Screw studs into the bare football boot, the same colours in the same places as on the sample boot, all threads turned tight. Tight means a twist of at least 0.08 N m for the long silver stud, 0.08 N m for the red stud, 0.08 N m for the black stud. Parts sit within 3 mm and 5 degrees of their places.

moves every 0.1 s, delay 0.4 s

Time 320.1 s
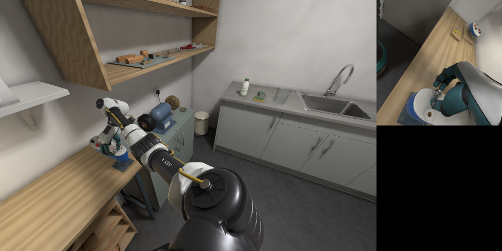C536 R403628365500600499457499410022t515528624i524565625m506566625r490541566l478539560e458582327

Rt500505500i500495500m500495500
R501498497500501500500
R501498498500503500500i500495500m500495500
R502498498500504500500t500499500i500495500m500495500
R502498498500507500500i500495500m500495500
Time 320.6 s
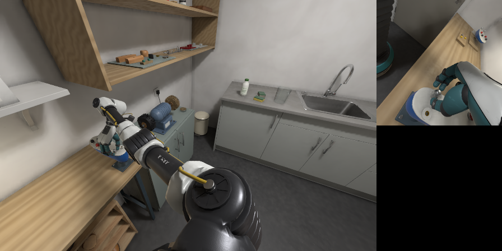C536 R403628365500600499460499408022t515529624i524565625m506565625r490541566l478539560e458582327

R501498498500516500500i500494500m500497500
R501499498500524500500t500503499i499498499
R502499499500528500500t501509498i499497498m500497498r500500499l501500499
R502498499500533500500t501514497i498495498m500494497r500500497l501500497
R501498499500541500500t502515496i498494498m500492496
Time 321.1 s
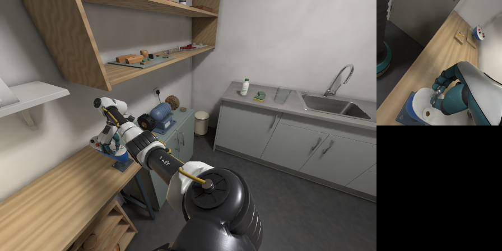C536 R403628365500600499453499412013t515530625i524557626m506558626r490541566l478539560e462588327

R501498498501547501500t501513496i498493497r500500497
R501498498501551501500t501512496m499491496r500500497l501500498
R501498498500553500500l501500498
R500498499500554500500r500500497l500500498
R501498499500553500500i499493498r500500497l500500498
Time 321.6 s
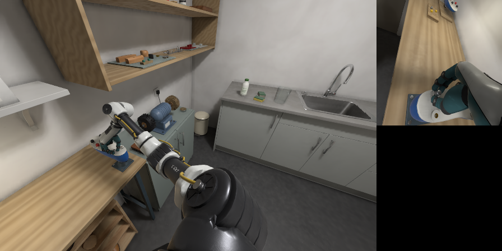C536 R403628364500600499411500454010t515533624i523556625m506559626r490540563l479540557e480606327

R501498499501553500500
R501498498501554500500r500501497l500501498
R501498498501554499500
R501498498500554499500
R501498498500554499500r499501499l500501499
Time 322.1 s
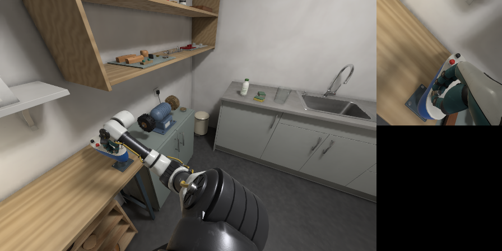C536 R403628365499600500410499543009t515534624i524557625m505559626r490540559l479540554e482619314

R501498498500554499500
R501498498500554498500
R501498498500546498500r500502499
R501497498500527499500
hold
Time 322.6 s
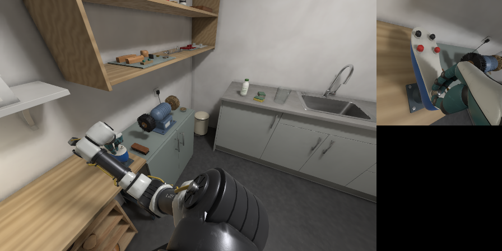C536 R403628365498600501482499598009t515534624i524556625m505559626r490542557l478541552e464618299

hold
R502498497500499499500t500510497i499494498m500493497
R501498497500497499500t500504499i499498499m500497499
R501498498500496500500t500499500i500501500m500501500
R501498498500492500500t500497500i500502500m500503500
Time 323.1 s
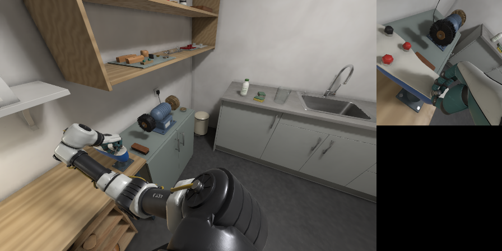C536 R403628365500600501533499594009t515534624i524556625m505558626r490543556l478541551e456611298

R501498498500475500500t500495500i500504500m500504500
R501498498499456500500t500494500i500508499m500506499r500498503l500499502
R502498499500446500500t500498500i500508499m501505499r500499503l501497503
R501498500500444500500i499504500m501503499r500498506l501498505
R500498499500443500500m501500500
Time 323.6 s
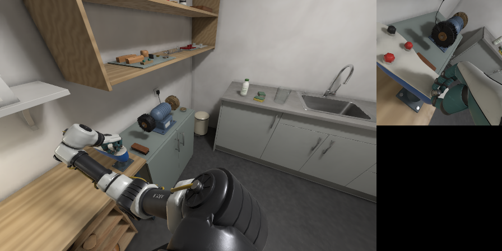C536 R403628365500600501524499597014t515531624i525559626m505561626r490543556l478541551e458614297

R500498498500443500500l500500503
R500498498500443501500i500499500r500500502
R500498498499443501500r500500502l500500502
R500497498499443501500r500500502
R500497499499447501500r500500502l501500502
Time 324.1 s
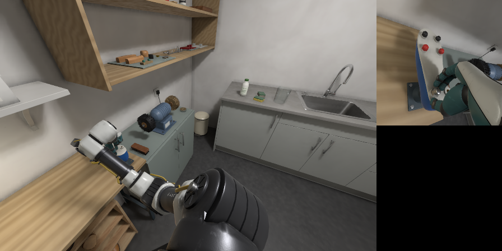C536 R403628365501600501436500577023t515528624i524566625m506566625r490541562l479539556e477621309

R500497499499466501500
R500497499499486501500
Rr500499501
hold
hold
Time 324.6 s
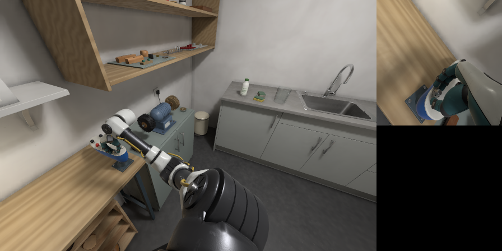C536 R403628365500600501400500492022t515529624i524565625m506565625r490541565l479539559e484611325

hold
hold
R500499499
R500499499
R500498499
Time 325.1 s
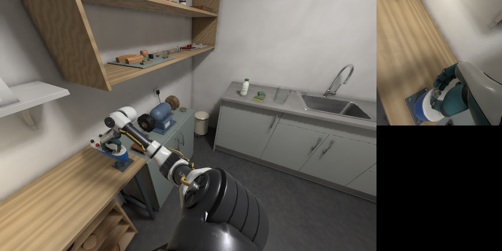C536 R403628365499600500401499487022t515529624i524565625m506565625r490540566l479539560e485611325

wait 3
Rt500504500i500495500m500495500
R500498499500501500500
R500498499500502500500i500495500m500495500
R501498498500503500500t500503500i500495500m500495500
R501498498500503500500t500499500i500495500m500495500
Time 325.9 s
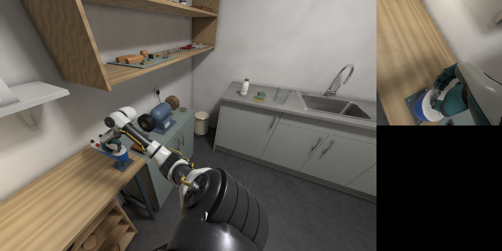C536 R403628365499600500401499487022t515529624i524565625m506565625r490540566l479539560e484610325

R501499498500507500500t500501500i500499500m500499500
R501499498500522500500t501509497i499497498m499496497r500500499l500500499
R501499499500538500500t502517495i498494497m499493496r500500497l500500497
R501498498501542500500t502521493i498490496m499490495l501500497
R500498498501537500500t503519493m500491496r500500497
